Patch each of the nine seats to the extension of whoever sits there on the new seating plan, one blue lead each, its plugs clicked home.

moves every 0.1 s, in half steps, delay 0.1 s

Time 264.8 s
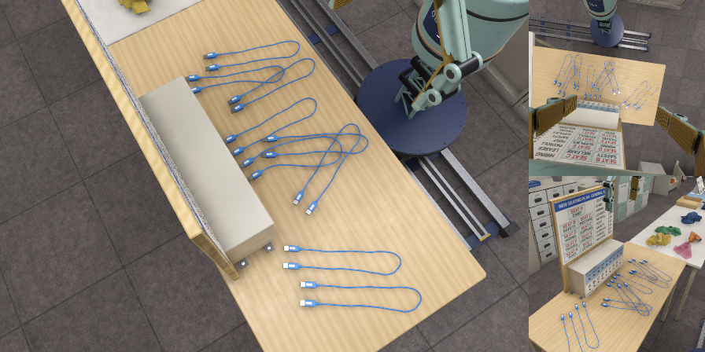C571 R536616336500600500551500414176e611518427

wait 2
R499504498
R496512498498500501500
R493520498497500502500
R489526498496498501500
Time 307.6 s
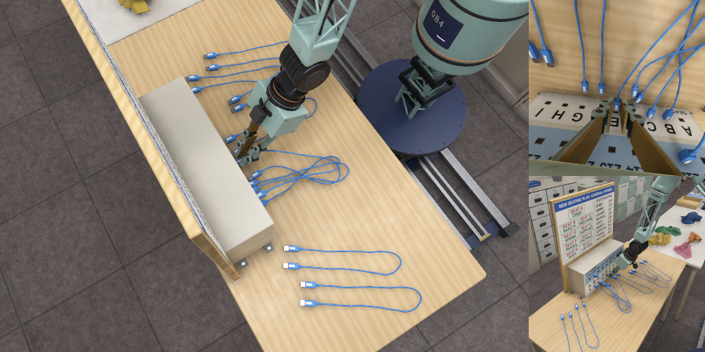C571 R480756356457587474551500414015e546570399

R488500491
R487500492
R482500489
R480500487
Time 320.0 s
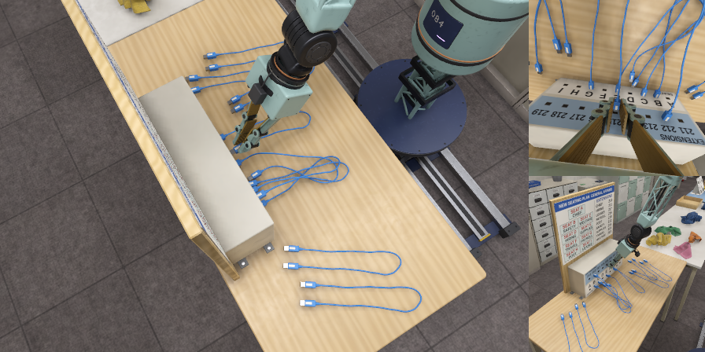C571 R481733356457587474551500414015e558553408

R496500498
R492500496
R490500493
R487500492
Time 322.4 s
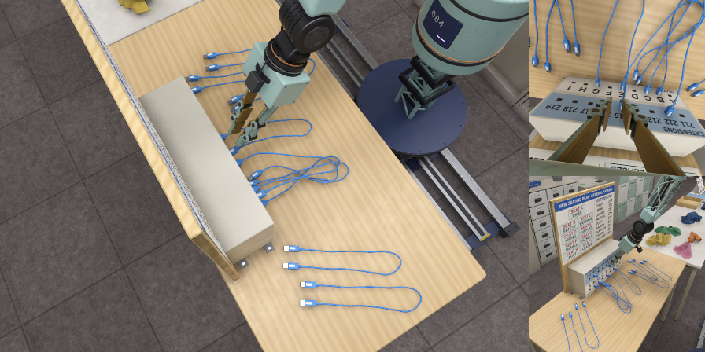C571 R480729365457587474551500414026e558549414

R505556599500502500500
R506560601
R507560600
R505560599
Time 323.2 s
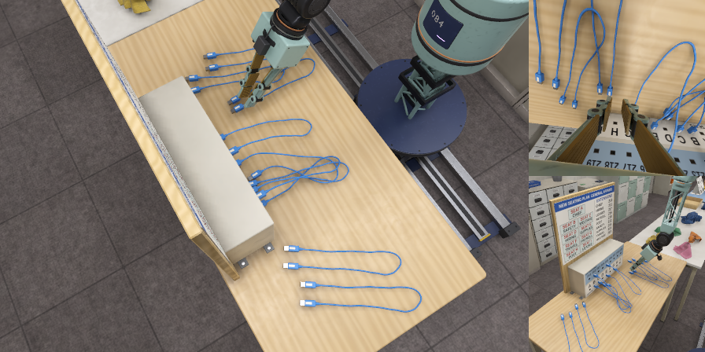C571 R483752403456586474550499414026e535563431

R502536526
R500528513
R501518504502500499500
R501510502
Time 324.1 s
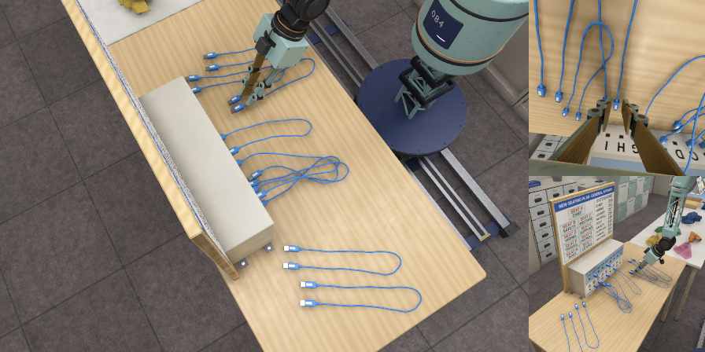C571 R483759407457587475550500413026e530568432

R497536500
R487536492
R478518487
R475504486
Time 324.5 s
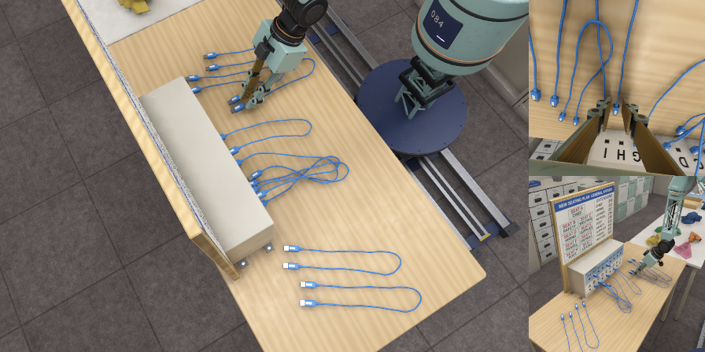C571 R481765406456587475550500413026e526574430

R479502488
R486500491
R494500495
R496500498
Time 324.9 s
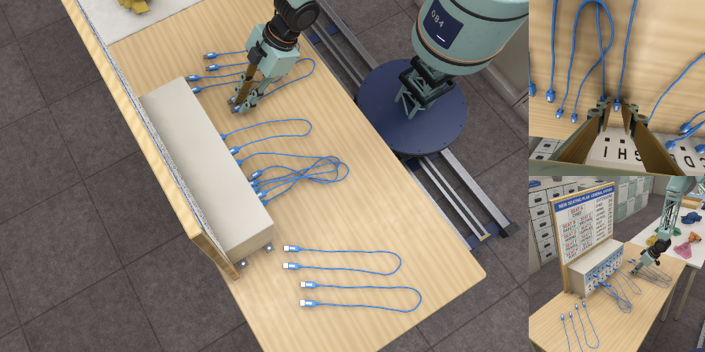C571 R477765403457587475550500413026e526575429

hold
hold
hold
R501500502500500500474
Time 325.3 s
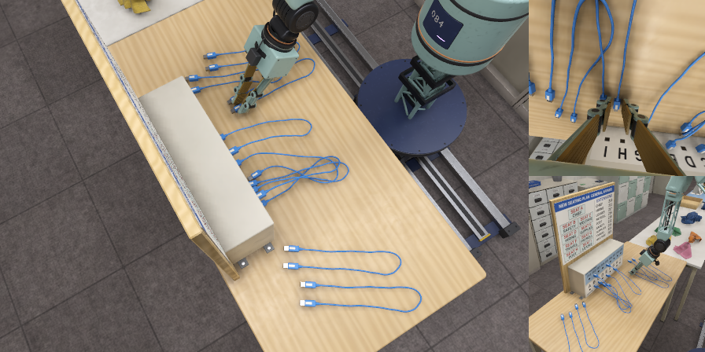C571 R477765403457587475550500413026e526575429

hold
R500500500
hold
hold
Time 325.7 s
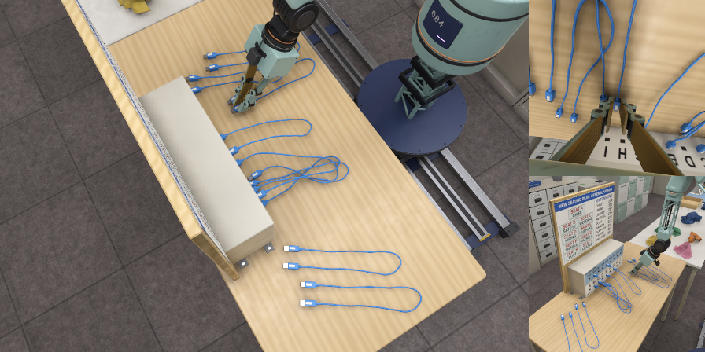C571 R477765403457587475550500413015e526575429

hold
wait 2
R502476496
R506452485
R516432461
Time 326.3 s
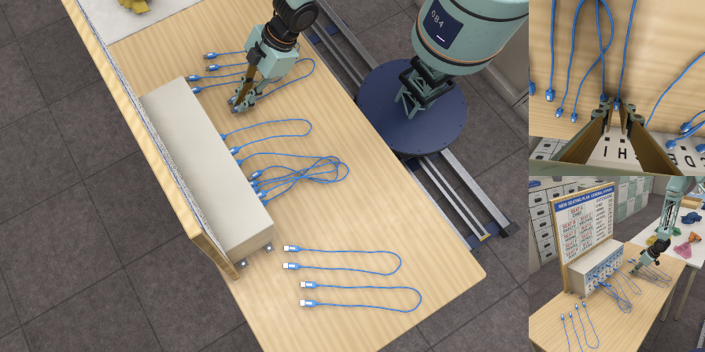C571 R477762403456586475550500413015e529570429

R522428436
R529426418502498499500
R531426414
R527434417
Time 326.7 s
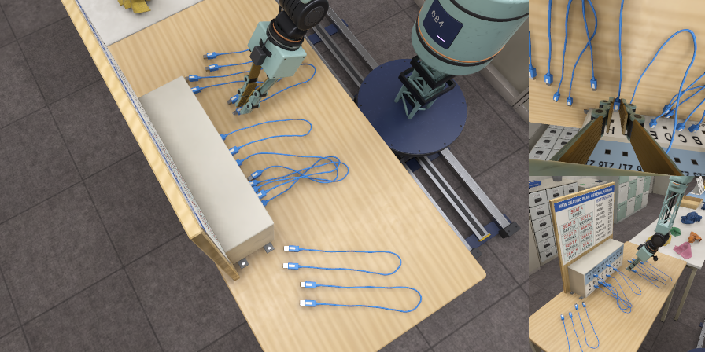C571 R482747389457587475550501413015e545557421

R523446420
R508476434
R490512447498498501500
R474550462
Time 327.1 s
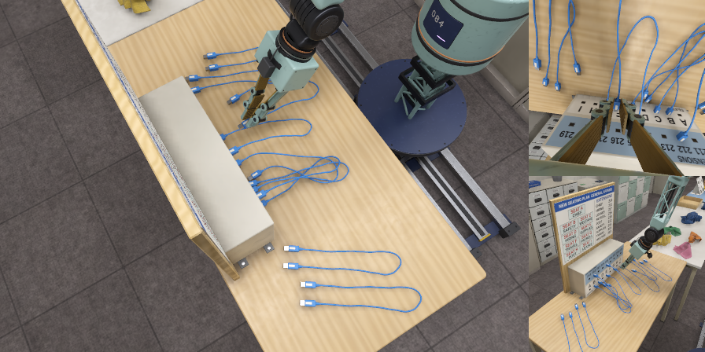C571 R485739374457587476550501413015e553554414

R466566471
R464566479
R471554484498498501500
R479536488
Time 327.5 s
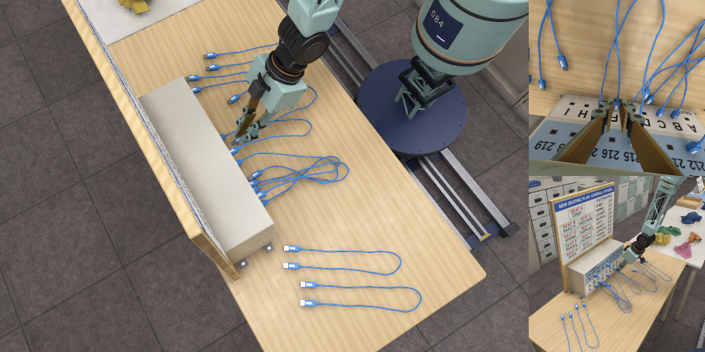C571 R478751368457587475551501414015e544566408

R483524490
R488512494
R495504496
R496502498
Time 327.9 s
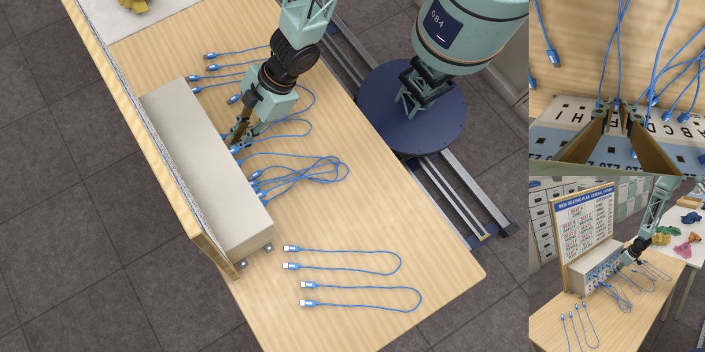C571 R475756366457587475551500414015e541570407

hold
R500500500
hold
hold
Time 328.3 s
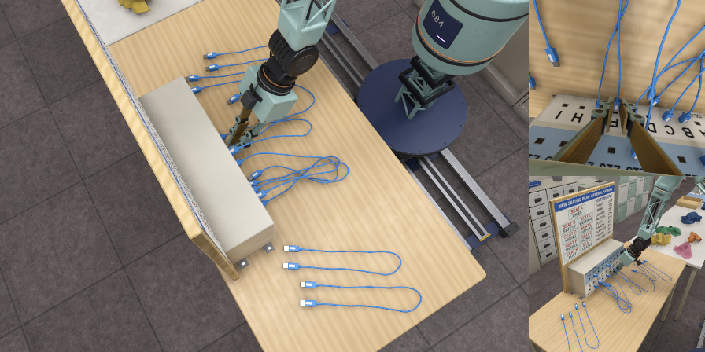C571 R475756366457587475551500414015e541570407

hold
R496500498
R494500495
R491500494
R487498492
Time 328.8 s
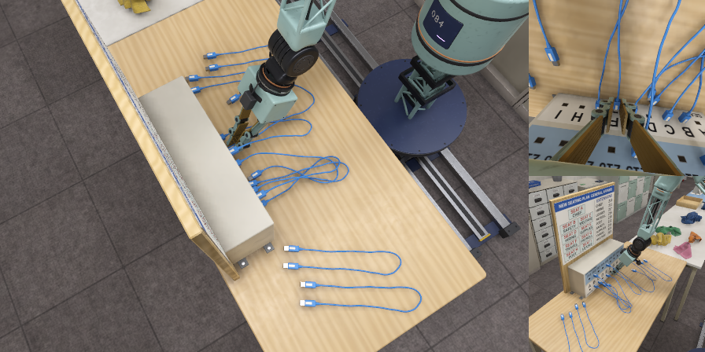C571 R474756366457587475551500414015e541570407

R484498492
R482500489
R480500487
R478500487
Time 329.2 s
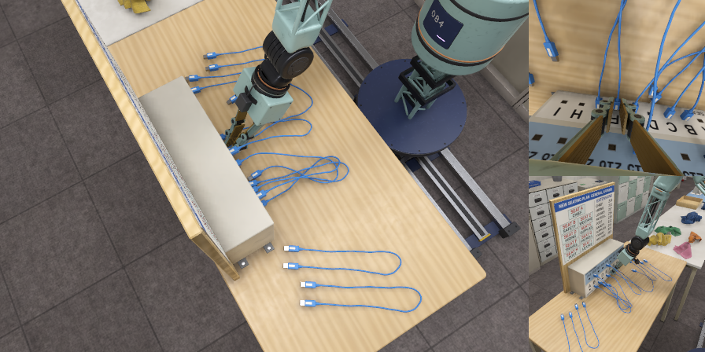C571 R472756364458587475551500414015e541571406

R482500489
hold
hold
R492500496
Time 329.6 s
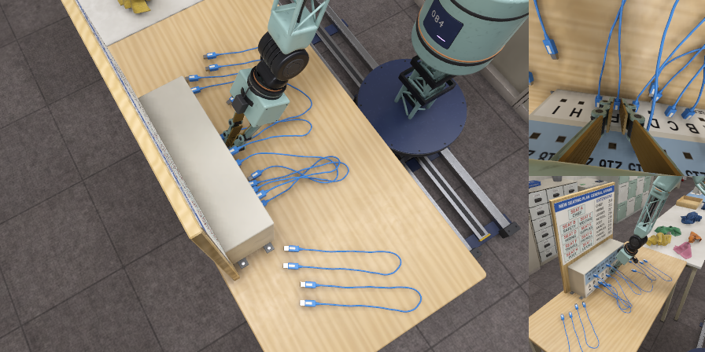C571 R471756364458587475551500414015e541571406

R500500500497500502511
hold
hold
hold
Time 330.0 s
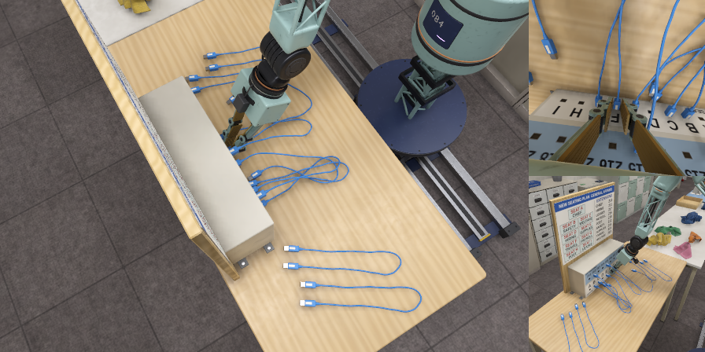C571 R471756364458587474551500414026e540571407

R502496503
R513478508
R522454513
R536426521
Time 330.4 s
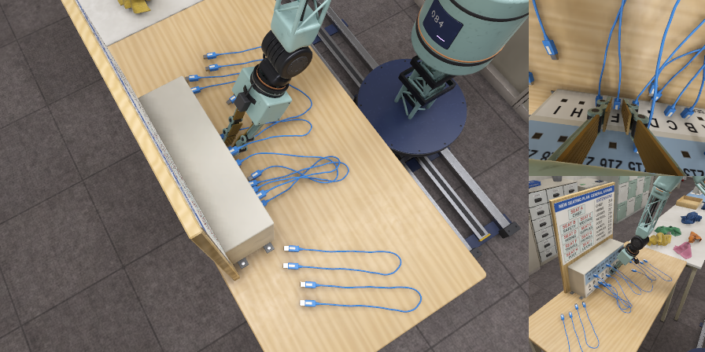C571 R472753365457587474551500414026e543567408

R545408526
R550406527
R551416521502502499500
R558440504
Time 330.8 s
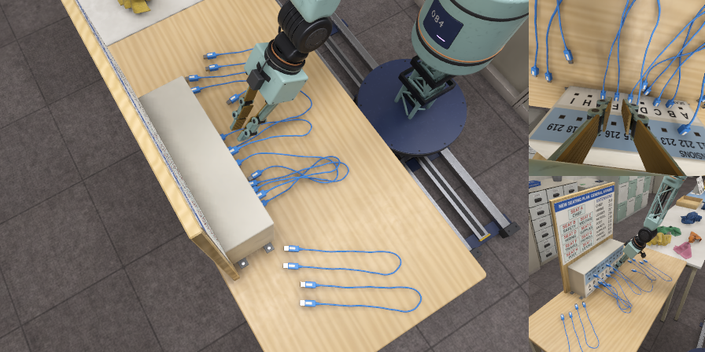C571 R482735370456586474551500414026e556550416

R569462485
R580486467
R585502456
R569518453502502499500
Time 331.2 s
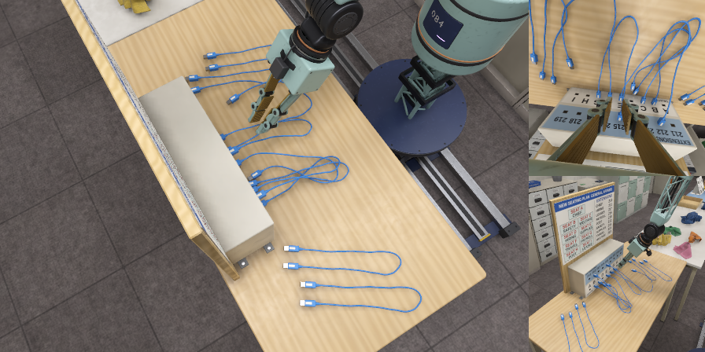C571 R497728366456586474550500414026e568544411

R542536459
R504562465
R474578469499500498500
R458588471
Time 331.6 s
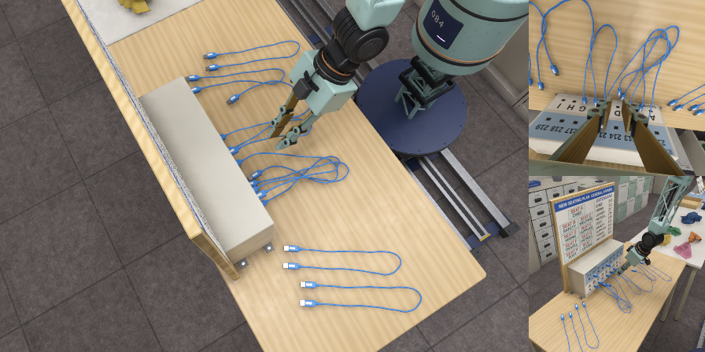C571 R503737358456586476549501413026e564553400

R458584474
R464570479
R471558484
R480540490498500501500
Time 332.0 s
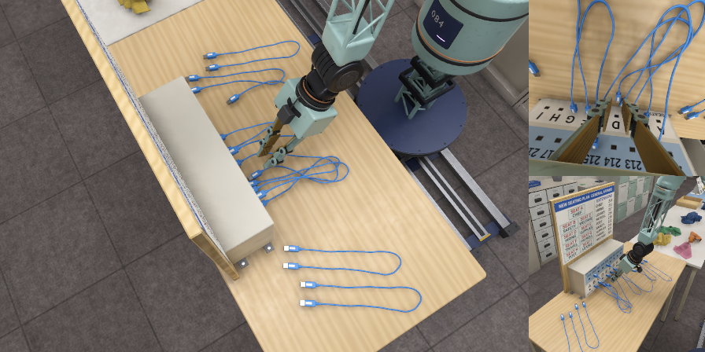C571 R495753353457587476549501413026e554567393

R485528494
R489516496
R494508499
hold
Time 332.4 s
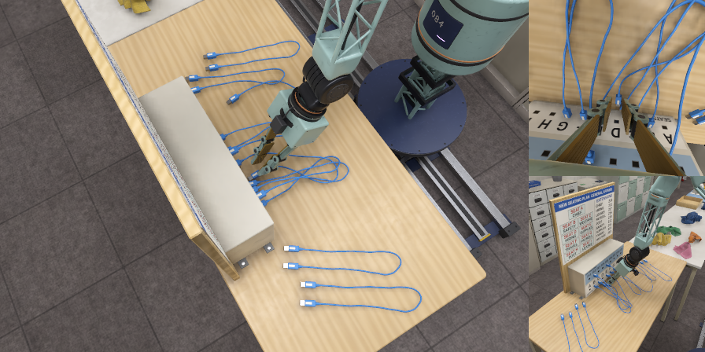C571 R492759351457587476549500413026e551571391

R500500500
hold
hold
R496514495500492500500
R494528489500486500500
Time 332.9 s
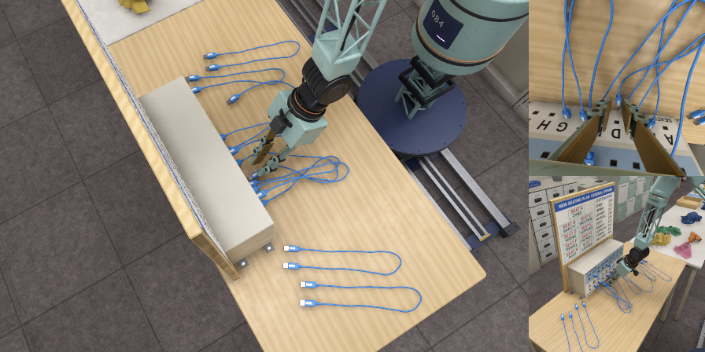C571 R492759351456587475550500413026e551572391

R494532492500488500500
R496524495
R498512497
R498506497
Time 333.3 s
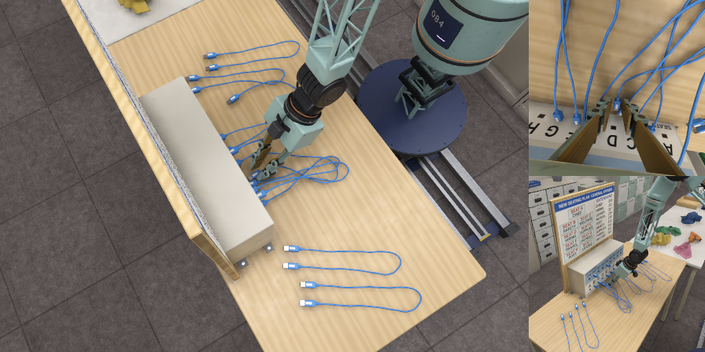C571 R491765350458587473555501417026e547577390

R499500498
hold
hold
hold
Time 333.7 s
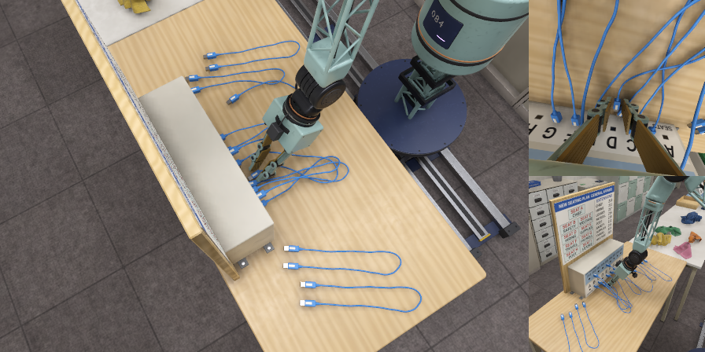C571 R490765349458587473555500417026e547577390

hold
R500500500500500500474
hold
hold
hold
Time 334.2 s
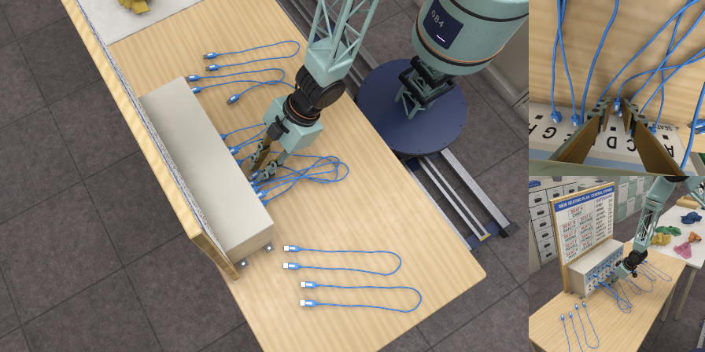C571 R490765349458587473555500417021e547577390

hold
hold
hold
hold
R510478507
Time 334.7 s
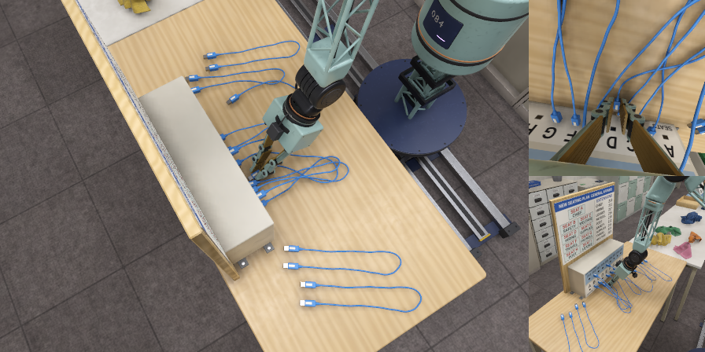C571 R490765349458587473555500417015e547577390

R522454516
R536424525500502500500
R544410529
R550400533
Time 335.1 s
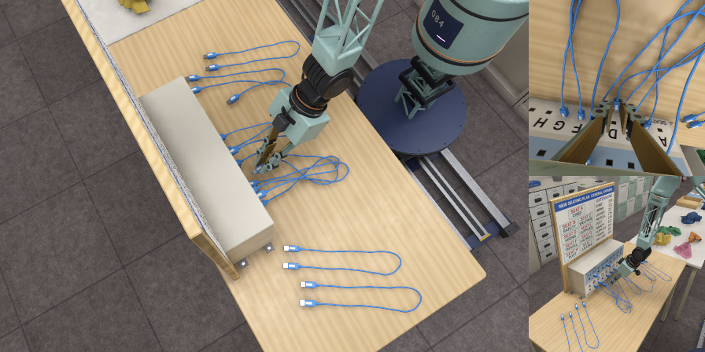C571 R496754353457586472555500416015e555564396

R548398534500502497500
R541408532
R530418530503502498500
R500438527503502498500
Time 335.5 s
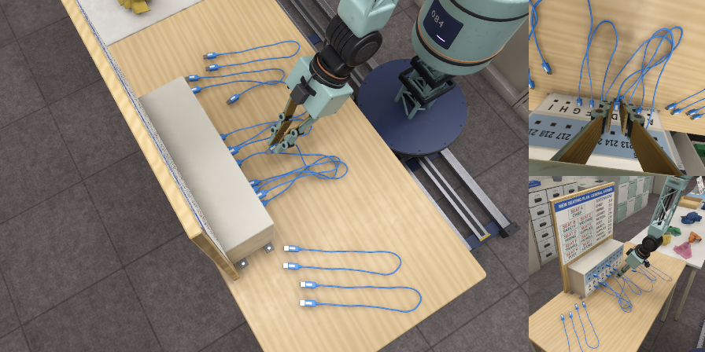C571 R505734360457586472554500416015e569546406

R466458525502504499500
R426478525
R404492525
R396500525500502500500
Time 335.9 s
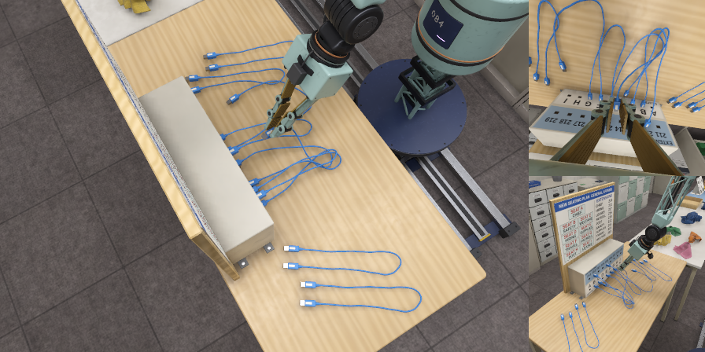C571 R496726365457587474552500415015e566543415

R404510519
R430524507
R454536495
R473534488
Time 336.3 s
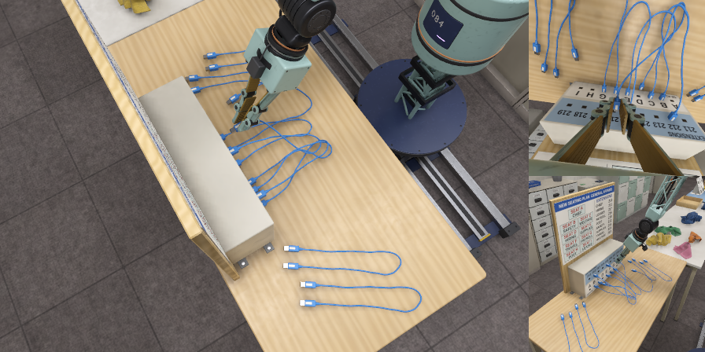C571 R478729368459587474552500415015e556550417

R482524489
R488512491
R494504495
R498500497
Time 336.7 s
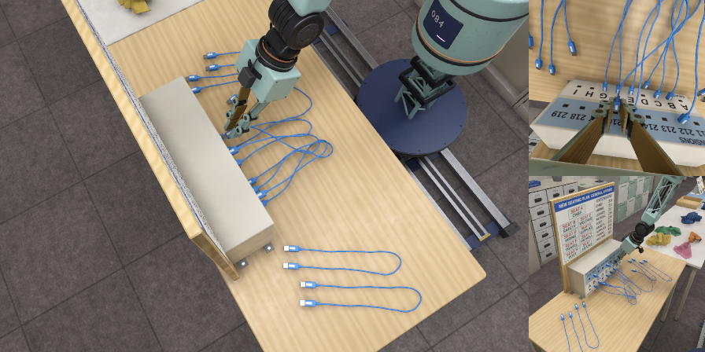C571 R475733366457587474552500414015e553553415

hold
hold
hold
R499500498
R495500496
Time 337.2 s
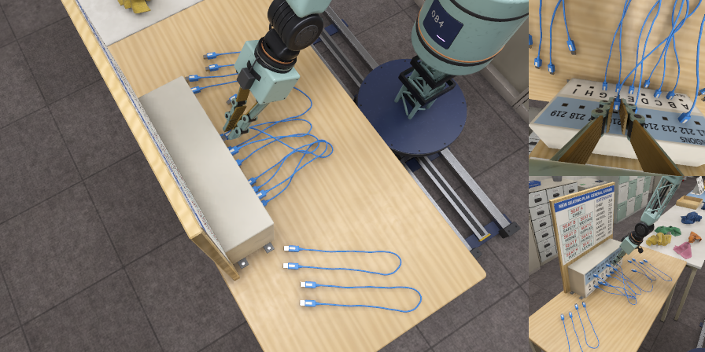C571 R474733366457586474552500414015e553553415

R491500494
R487500492
R483500490
R482500489
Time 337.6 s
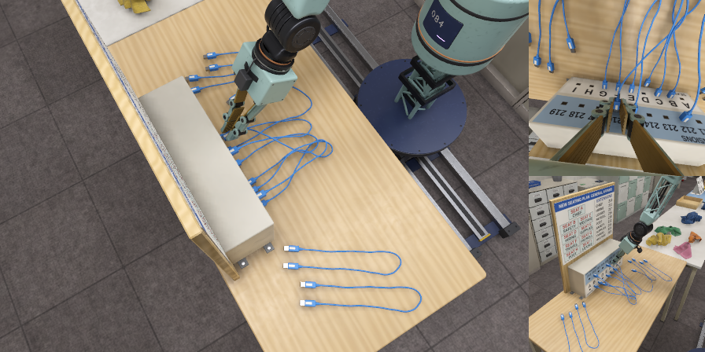C571 R473733365457587474552500414015e552554414

R480500487
R478500487
R480500487
hold
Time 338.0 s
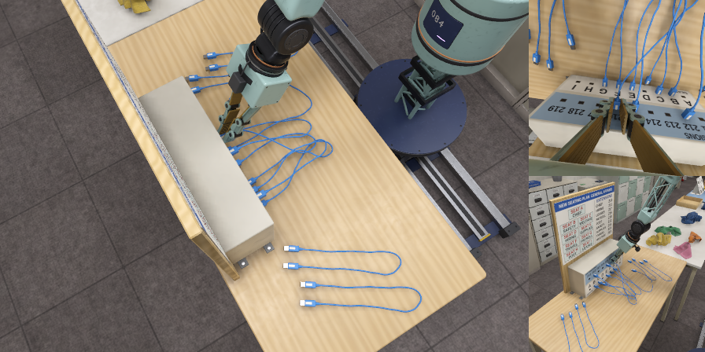C571 R470733364459588476552500414015e552555414

hold
R492500496
R499500498498500504511
R500500500
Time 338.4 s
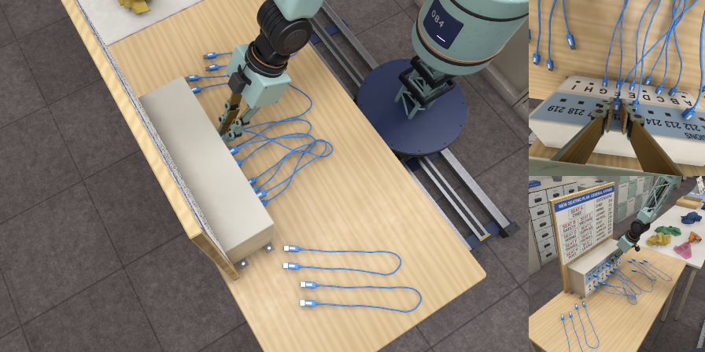C571 R471733364459588475552500414015e552555414

hold
R501502502
R503498500500500500497
R510480503
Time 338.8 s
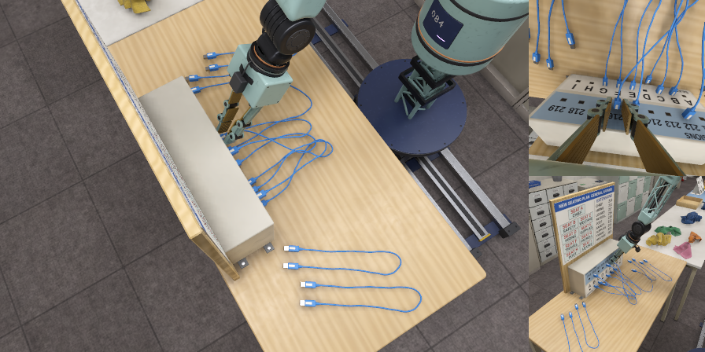C571 R471733364457587474552500414026e552555414

R518462504
R538458497
R555474486
R576500471502498499500
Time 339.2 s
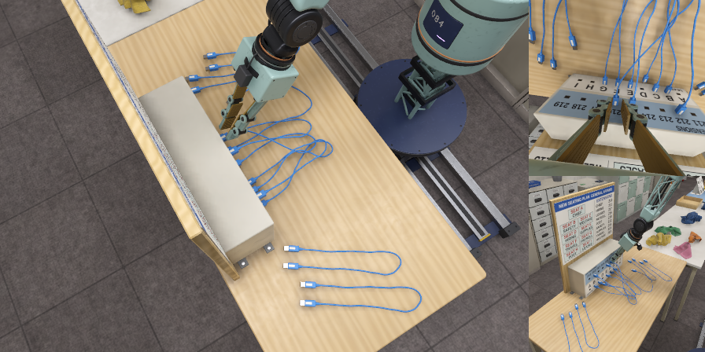C571 R476726363457586474551500414023e559548415

R588518464500496497500
R587530459
R575534463500498497500
R546546465500496497500
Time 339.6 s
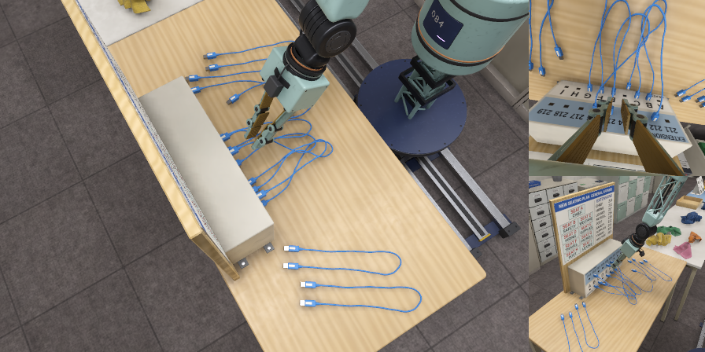C571 R494730356457587474553500415023e566549406

R515560466
R486572471500496497500
R472576473500496497500
R469568478
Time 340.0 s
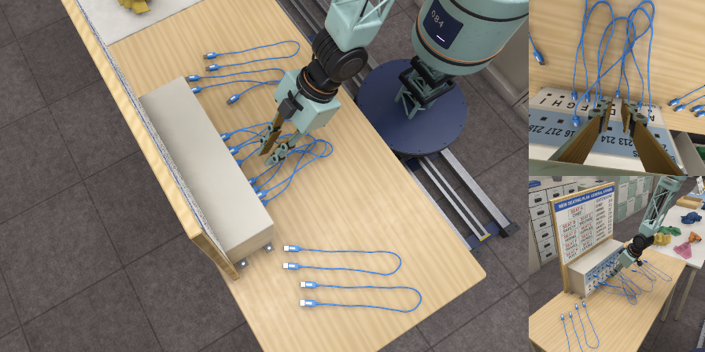C571 R496743349459587474555501416023e559560397

R474556482
R482538489
R487526492498498501500
R492514496
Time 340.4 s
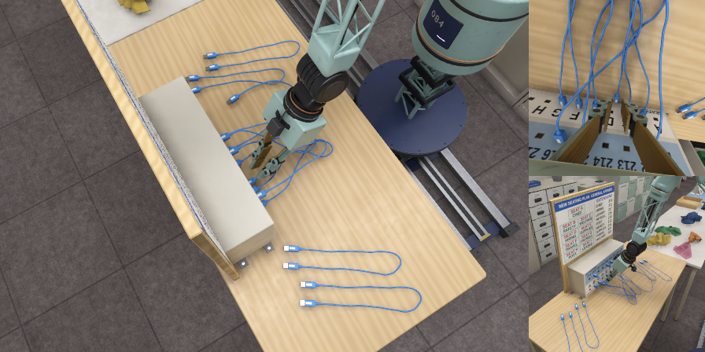C571 R491754346460588474555500417023e553569393

R493506498
hold
hold
hold
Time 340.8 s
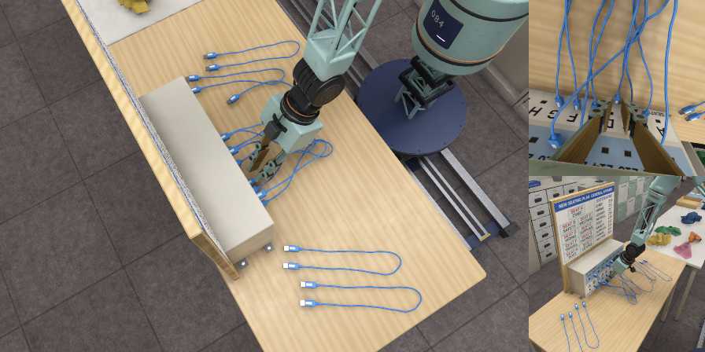C571 R490756346460587473556500417023e552570393

R494518495500502500500
R484534489502504499500
R483540488
R487526492
